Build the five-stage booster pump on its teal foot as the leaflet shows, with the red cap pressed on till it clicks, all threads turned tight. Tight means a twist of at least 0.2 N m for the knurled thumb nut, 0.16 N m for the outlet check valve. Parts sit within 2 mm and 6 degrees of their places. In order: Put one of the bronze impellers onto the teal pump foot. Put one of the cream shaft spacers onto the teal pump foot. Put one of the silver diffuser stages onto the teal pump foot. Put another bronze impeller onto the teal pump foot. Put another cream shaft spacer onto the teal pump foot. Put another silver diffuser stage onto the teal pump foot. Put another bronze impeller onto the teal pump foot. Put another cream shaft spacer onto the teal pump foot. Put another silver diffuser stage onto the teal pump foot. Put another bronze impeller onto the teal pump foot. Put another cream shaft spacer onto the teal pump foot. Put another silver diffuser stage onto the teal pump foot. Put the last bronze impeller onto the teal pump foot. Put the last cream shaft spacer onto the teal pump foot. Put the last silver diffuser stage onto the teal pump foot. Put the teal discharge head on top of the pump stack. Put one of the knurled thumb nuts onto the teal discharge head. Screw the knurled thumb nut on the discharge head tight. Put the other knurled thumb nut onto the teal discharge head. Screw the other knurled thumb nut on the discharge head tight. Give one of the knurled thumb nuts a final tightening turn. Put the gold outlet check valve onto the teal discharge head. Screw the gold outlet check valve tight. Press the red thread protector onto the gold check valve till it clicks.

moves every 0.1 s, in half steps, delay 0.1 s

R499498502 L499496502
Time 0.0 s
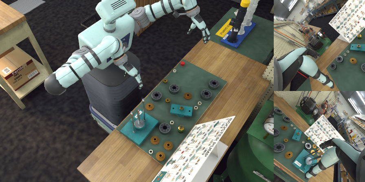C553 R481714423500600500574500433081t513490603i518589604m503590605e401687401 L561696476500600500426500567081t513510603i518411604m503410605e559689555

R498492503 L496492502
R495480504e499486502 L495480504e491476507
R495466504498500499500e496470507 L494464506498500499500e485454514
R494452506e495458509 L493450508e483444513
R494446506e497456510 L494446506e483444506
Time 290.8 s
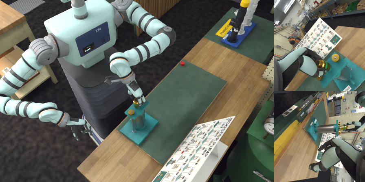C553 R424744368524582448591499542032t513508605i513570606m505537562e324710401 L485719397500600501433499574021t512478604i518442606m503445605e521683465

L500498504500602500500t503480493i499517494
L500498504500602500500e519566539
L500498504499602502500
L500498504499602502500
L500498504499602502500e489524498
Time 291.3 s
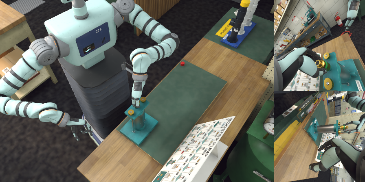C553 R424744368524582448591499542032t513508605i513570606m505537562e324710401 L485719396501600501512499599021t512477604i517442605m504445605e528702475

L500496504499602502500
L500496504499602502500
L500498504499602502500
L500496504500600500500e456470446
L499496506500600500500
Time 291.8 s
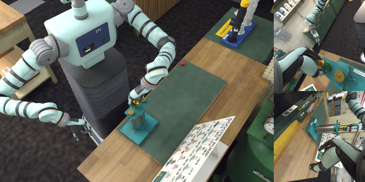C553 R424744367524582448591499542032t513508605i513570606m505537562e324710401 L485719396500600500593500538021t512477604i517442605m504445605e523702470

L499496506500600500500
L500496504500592500500
L500496504500558500500
L501496505499520497500
hold
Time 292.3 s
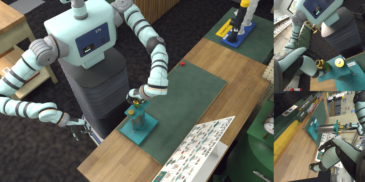C553 R423744368524582448591499542032t513508605i513570606m505537562e324710401 L485719396499600500594501466021t512478604i517443605m504446605e509690456

hold
Lt502484496i500513497m500504499
L501496505500494500500t501495499i500504499m500502499
L501496505500488500500t500501500i500499500m500499500
L503496507501478498500t500501500
L501498505501448498500t501502500i500498500m500498500
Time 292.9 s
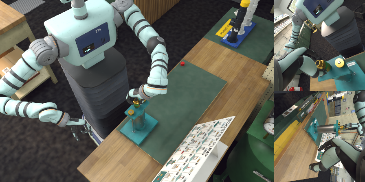C553 R424744368524582448591499542032t513508605i513570606m505537562e324710401 L485719396500600500595500469023t512479604i518442606m503445605e510690457

L501498505500416500500t501502500i500498500m500498500
L503496507500402500500t501505500i500494500m500493500e552556557
L502496504499400502500i500496500
L501498503497400501500t500503500i500498500
L498498503498402499500
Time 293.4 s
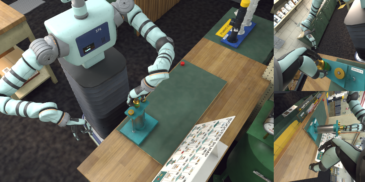C553 R424744368525582448591499542032t513508605i513570606m505537562e324710401 L486719396501600501592499540034t512484604i518437606m503438606e522701469

L498496503499402502500e527510533
L500496504499402502500
L500498504498402499500e512484507
L498496503498404499500
L498496503499404502500
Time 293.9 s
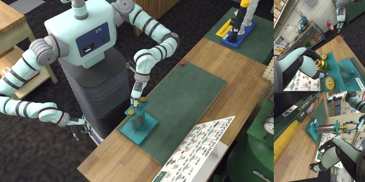C553 R424744368524582448591499542032t513508605i513570606m505537562e324710401 L485719397501600501522499597036t512485604i518437606m503436606e529702476

L498496503499402502500
L501496503498402499500e471442455
L501496503499402497500
L498496503500402500500
L498496503500408500500
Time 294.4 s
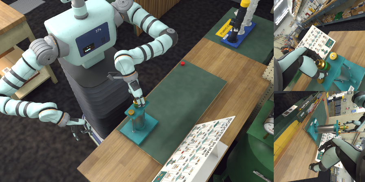C553 R424744368524582448591499542032t513508605i513570606m505537562e324710401 L485719397500600500436500577036t512485604i518437606m503436606e524686467

L501494503501442498500m500501500
L501494503500480500500
L500496504500496500500
hold
hold
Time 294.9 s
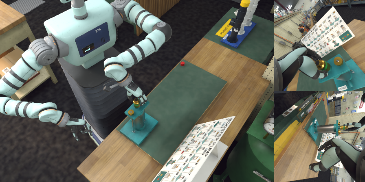C553 R424744368524582448591499542032t513508605i513570606m505537562e324710401 L485719397500600500409500542036t512485604i518437606m503437606e516673460

hold
hold
hold
hold
L500498504
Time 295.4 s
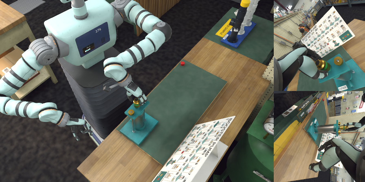C553 R424744368524582448591499542032t513508605i513570606m505537562e324710401 L485719397501600500409500542035t512485604i518437606m503437606e516673460

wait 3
Lt500495500i500506500m500506500
hold
Lt500495500i500506500m500506500
Lt500496500i500501499m500506499
Lt500496500m500501499
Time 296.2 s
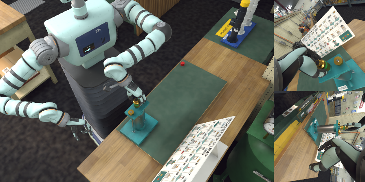C553 R424744368524582448591499542032t513508605i513570606m505537562e324710401 L485719397501600500409500542026t512480604i518441606m503443606e516673460

Lt500499500
Lt501493499i500508499m500504499
Lt501486496i500513497m500507498
Lt502480494i499517496m500510497
hold
L498496503500524500500t501487496i499512497m501506498
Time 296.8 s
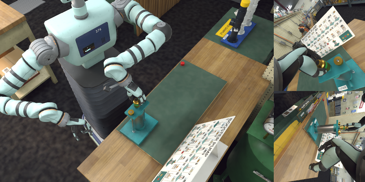C553 R424744368524582448591499542032t513508605i513570606m505537562e324710401 L485719397501600500409500542021t513477604i518442605m503445605e516673460

L498498503501564503500t501484495i499513497m501506498e541578529
L500498504501590503500t502482494i500514496m501507497
L500498504499600502500t502481493i500516495m501509496
L500498504497602501500m501509497
L498498503497602501500
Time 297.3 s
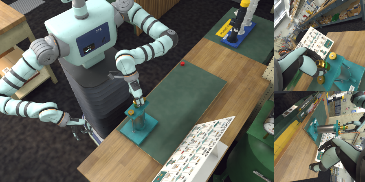C553 R424744368524582448591499542032t513508605i513570606m505537562e324710401 L485719397500600501448499585021t513477604i518442606m503445605e525691468

L498498503500602500500
L498496503500602500500e503546523
L500496504499602502500
L500496504499602502500
L500496504499602502500
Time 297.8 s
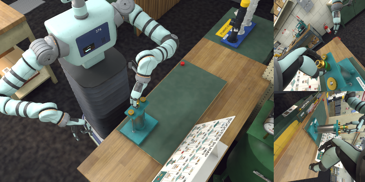C553 R424744367524582448591499542032t513508605i513570606m505537562e324710401 L485719396501600501549499587021t512477604i519443605m504445605e528704476

L500496504501600503500t504480494e468492460
L498496503500600500500
L498496503500600500500
L499496506500600500500
L499496506500600500500
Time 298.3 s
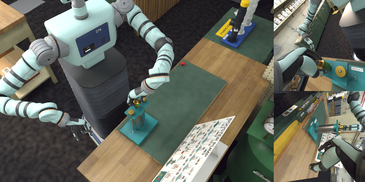C553 R424744367524582448591500542032t513508605i513570606m505537562e324710401 L485719396500600501599500511021t512478604i519443605m504445605e519699465

L500496504498578499500
L500496504499536497500
L501496505499508497500
Lt502480494i498512497m500506498
Lt502478493i498514496
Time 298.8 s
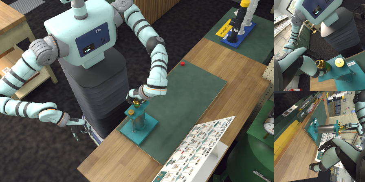C553 R424744368524582448591499542032t513508605i513570606m505537562e324710401 L485719396500600500594500466021t513479604i519444605m504446605e509690456

Lt501489497i499507498m500503499
L501496505501496498500t500501500i501501500m500501500
L501496505501492498500i501500500m501500500
L501496505500486500500t501502500i501499500m501499500
L501498505500466500500t501502500i500498500m500498500
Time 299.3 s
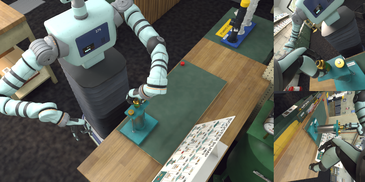C553 R423744368525582448591499542032t513508605i513570606m505537562e324710401 L485719396501600500595500470025t512481604i519442606m504445606e509690456

L501498505500432500500t501502500i500497500m500497500
L501498505500408500500t500505500i500495500m500492499e553556552
L501496505500402500500t500503500i499497500m500494499
L501496505497402501500
L500498504497402501500e536530549
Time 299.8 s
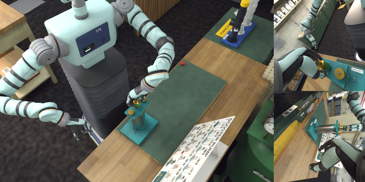C553 R424744368524582448591499542032t513508605i513570606m505537562e324710401 L485719396501600501592498540035t513485604i518437606m504437605e521700467

L499498502499402502500
L499498502499402502500
L500498504498402499500e517490515
L500496504498402499500
L500496504499404502500
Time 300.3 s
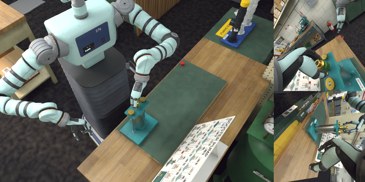C553 R424744368524582448591499542032t513508605i513570606m505537562e324710401 L485719397501600501522499597035t513485604i518437606m504437605e529702476

L498496503499404502500
L498496503500402500500e474448457
L498496503500402500500
L498496503500402500500
L499496502501402498500
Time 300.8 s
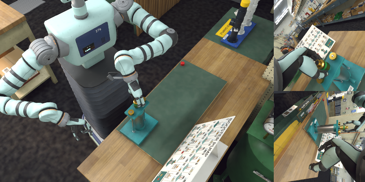C553 R424744368524582448591499542032t513508605i513570606m505537562e324710401 L485719397499600500436499577035t513485604i518437606m504437605e525689468

L499494502499424497500
L500494504499462497500
hold
hold
hold
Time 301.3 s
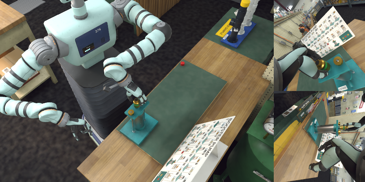C553 R423744368524582448591499542032t513508605i513570606m505537562e324710401 L485719397501600500409501542035t513485604i518437606m504437605e516673460

Lt500494500i500507500m500505500
hold
Li500507499
Lt500495500i500502499m500505500
Lt500498500
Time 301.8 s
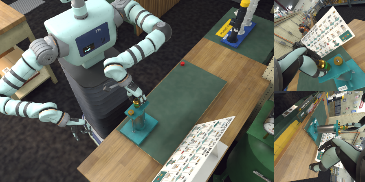C553 R424744368524582448591499542032t513508605i513570606m505537562e324710401 L485719397501600500409501542026t513480605i518441606m504441605e516673460

Lt500501500m500505500
Lt500496499i500504499m500501500
Lt501487497i499510498m500503499
Lt501479493i499514496m500505497
Lt502478493i499515496m500507497
L501496503499522502500i499516495
L501496503501564503500e541576529
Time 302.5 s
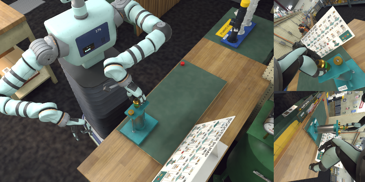C553 R424744368524582448591499542032t513508605i513570606m505537562e324710401 L485719397501600500410500544021t513477604i518442605m503444605e516673460

L500498504502592501500
L500498504500600500500t502480493
L500498504499600502500
L500498504499600502500
L500496504497602501500
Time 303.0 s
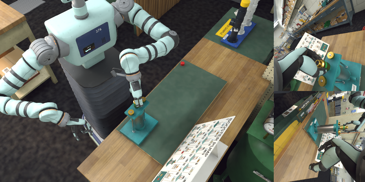C553 R424744368524582448591499542032t513508605i513570606m505537562e324710401 L485719397500600502475499597021t513477604i517442605m503444605e527695471

L499496502499602502500
L499498502499600502500e492532505
L498496503499600502500
L498496503500602500500e476504474
L499496502500602500500
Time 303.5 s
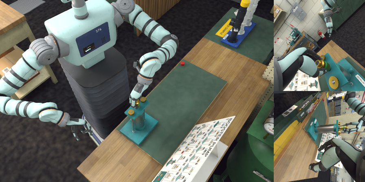C553 R424744368524582448591500542032t513508605i513570606m505537562e324710401 L485719396500600501557499582021t513477604i517442605m503444605e527704475

L498496503499600502500
L498496503500600500500
L498496503500600500500
L498496503498600499500
L498496503498578499500
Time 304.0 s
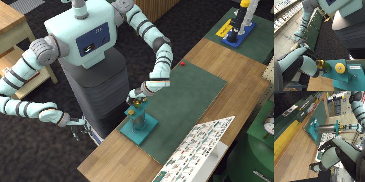C553 R424744368524582448591500542032t513508605i513570606m505537562e324710401 L485719396499600501600501492021t513478604i517443605m503445605e516696462

L500496504499538497500
hold
Lt500478493i500514496
hold
Lt500489497i500507498m500503499
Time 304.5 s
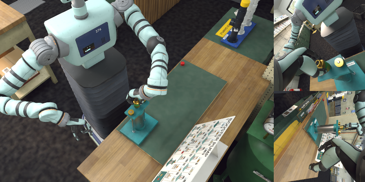C553 R424744368524582448591499542032t513508605i513570606m505537562e324710401 L485719396499600500594501466021t513478604i517443605m503445605e509689456

L500496504500498500500t501500500i499500500m500501500
L500496504500492500500t501501500i499499500m500499500
L500496504500486500500t501501500i499498500m500498500
L500496504500464500500t501501500i500498500m500498500
L501498505501432498500t501502500i500497500m500497500e545546538
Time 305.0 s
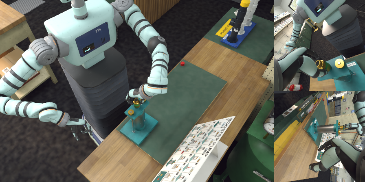C553 R424744368524582448591499542032t513508605i513570606m505537562e324710401 L485719396500600500597500475026t513481605i517441605m503443605e510690457

L503498507500410500500t500505500i500496500m500494500
L501496505499404502500
L501496505500402500500t500502500i501499500
L500498504500402500500e534528548
L498498503497402501500
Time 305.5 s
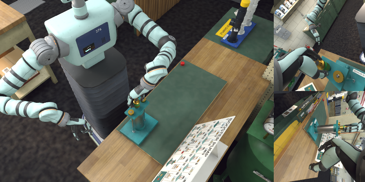C553 R424744368524582448591499542032t513508605i513570606m505537562e324710401 L485719397501600501582498557035t513485605i518437605m503437605e524701470

L501498503497404501500
L500498504500404500500e517488515
L500496504500404500500
L498496503500402500500
L499496502500402500500e486456468
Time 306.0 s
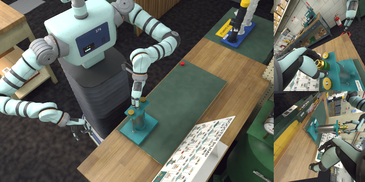C553 R424744368524582448591499542032t513508605i513570606m505537562e324710401 L485719397500600501504499600035t513485605i518437605m503437605e529700476

L499496502498402499500
L498498503498402499500
L498496503500402500500
L499496502501402498500
L501494503501424498500
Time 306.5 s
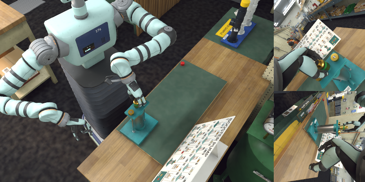C553 R424744368524582448591500542032t513508605i513570606m505537562e324710401 L485720397499600500429500570035t513485605i518437605m503437605e522684465

L500494504500462500500
L501496505500490500500
hold
hold
L499496502
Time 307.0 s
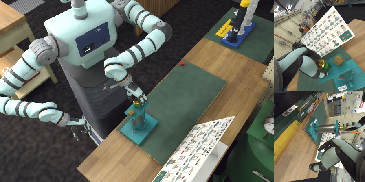C553 R424744368524582448591499542032t513508605i513570606m505537562e324710401 L485719397500600500409500542035t513485605i518437605m503437605e516673460

Lt500496500i500503500m500503500
Lt500494500i500505500m500505500
Li500505500
Lt499495500i500506500m500505500
Lt499495500i500501500m500505500
